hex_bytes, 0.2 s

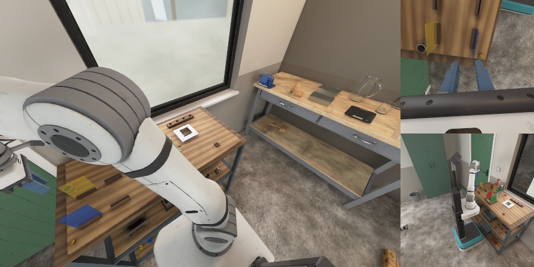R -487 401 181, 0 100 1, 76 1 -65, 25. Base. Camera 707, 0 70 72, 100 0 0

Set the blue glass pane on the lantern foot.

7A07F2A8A7F87F0973C4F800800800
